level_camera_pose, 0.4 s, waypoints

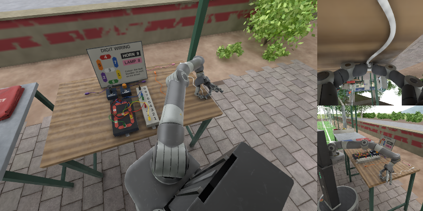R 377 750 649, 29 70 -65, 95 -11 30, 7, tips 0 -18 157, 30 126 156, 0 13 159, -30 125 156. Base. Head -41 53. Camera 1559, 0 80 60, 100 0 0
R594688412529570435595489530007t500500500i500500500m500500500r500500500 B500500500 E500500

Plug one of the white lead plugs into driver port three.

R594683415529571436594489531000t500517490i500501499m500474482r500501499
